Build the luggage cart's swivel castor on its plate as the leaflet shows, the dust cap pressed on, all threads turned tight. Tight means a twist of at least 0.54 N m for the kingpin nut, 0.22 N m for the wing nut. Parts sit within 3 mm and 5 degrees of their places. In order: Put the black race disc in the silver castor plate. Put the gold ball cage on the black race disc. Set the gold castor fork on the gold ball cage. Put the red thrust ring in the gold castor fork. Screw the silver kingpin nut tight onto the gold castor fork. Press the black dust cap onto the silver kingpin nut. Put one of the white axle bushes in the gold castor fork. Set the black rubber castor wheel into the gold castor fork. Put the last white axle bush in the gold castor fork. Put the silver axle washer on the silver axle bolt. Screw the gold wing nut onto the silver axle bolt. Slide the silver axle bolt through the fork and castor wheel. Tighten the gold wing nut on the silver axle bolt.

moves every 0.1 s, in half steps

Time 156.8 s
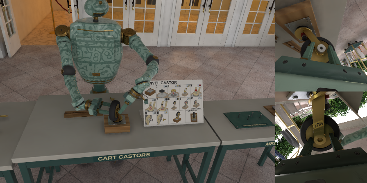C530 R474680509597497477522483596051e387660583 L483685506445582481481466408042e532635587

hold
R473500507e464524511 L521476505
R444500515e430544522 L540456508
R422502521495502503500e409550530 L542446514496506501500
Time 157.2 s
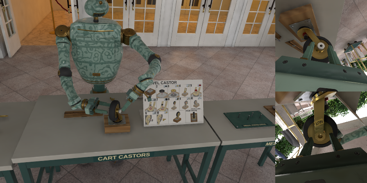C530 R466680511597497477522483596051e380665585 L488679507445581481480465408042e535633588

R407502521486504512500e401542533 L532448524490514500500
R403506519471506528500e390528531 L510458542476532497500
R404508514454508542500 L484466558462548495500
R412510511450504550500 L468474566454556493500e543506550
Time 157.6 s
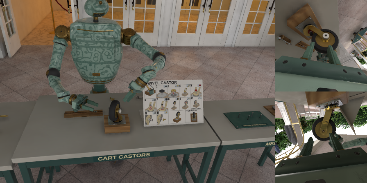C530 R445682514594514470528515595051e356671592 L489670517442579479456448427042e543631596

R417510507449500553500 L460478568451558493494
R422512504453496555500 L455484568451558493500
R425518501454492557500 L452488568451558490500
R428522499458488559500 L450492567452558485500
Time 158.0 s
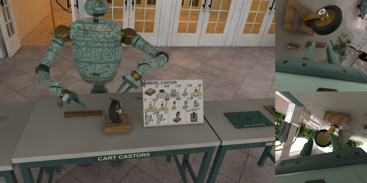C530 R428685515584539462510557582051e338665593 L479667532438575476429434476036e550634606

R428522499461486559500 L444496566453556482500
R429524496464482560500 L440502567453556479500
R429524496468480562500 L435508568455556475500
R428522495469478564500 L430520571459556470500
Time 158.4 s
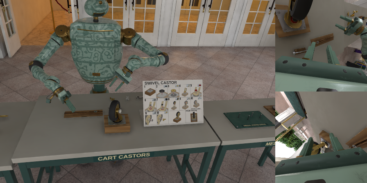C530 R413691514565563458469573561051e328658591 L465668547441577476420449531036e551636609

R427518493472476564500 L425534575463556468500
R424516493476474563500 L421546578467556464500
R422514494482472564500 L418556582473554462500
R422510494485472565500 L420560581479552463500
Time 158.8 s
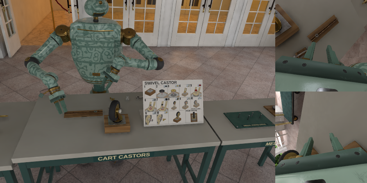C530 R396694512538580454427556538051e323651589 L448679565454586479433482571036e542643602

R418506492487472565500 L424560576483548465500
R418506492493472566500 L439550563488540472500
R419504493495472565500 L456536546491528480500
R431502495499476557500 L478518525496514491500
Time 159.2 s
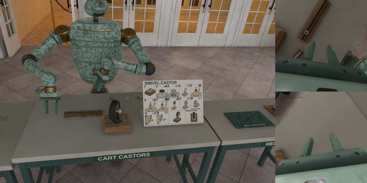C530 R381696510509587452404521519051e322644586 L436688576465592481451499587036e527650592

R448500495501482543500 L494504509500504497500
R472500498502490523500
L500500500
R498500501501500502500 L500500500500500500500
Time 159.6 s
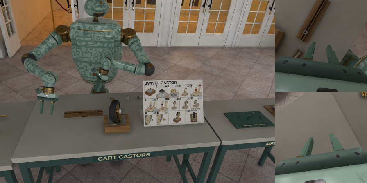C530 R373696509495588453401500511051e322643584 L435689577466592482453500588036e526650591

hold
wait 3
R500500500
R502502499
hold
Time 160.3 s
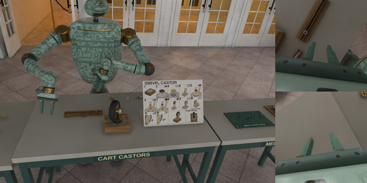C530 R373697509495588453401500511051e322643584 L435689577466592482453500588036e526650591

hold
hold
B500500505
B500500518
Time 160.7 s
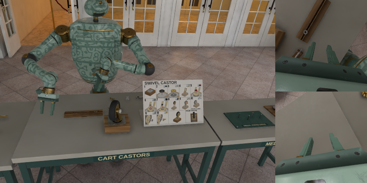C530 R375697508495588453400500510051e323643583 L436689577466592481452500588036e526650592

R501498502 B501500536
B502500550
B502500558
B501500557
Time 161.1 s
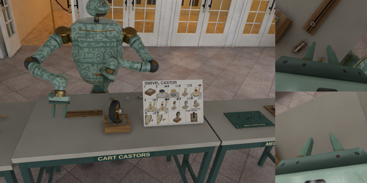C530 R399697501503588453400500494051e334643569 L448689579469592476439500579036e534650606

B501500550
B501500535
B500500517
hold
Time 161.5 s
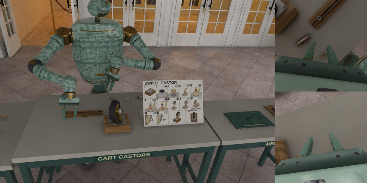C530 R412697499507588453401500485051e344643559 L455689581471592474432500573036e538650618

hold
hold
hold
L529506509501498502500
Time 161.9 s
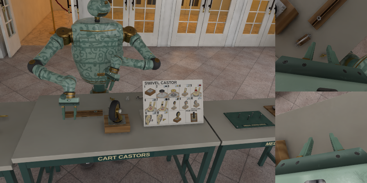C530 R412697499507588453401500485051e343643559 L455689581471592474432500574036e538650617

L558512520502498503500
L586524532505498504500
L603536542505496504500
L603546549
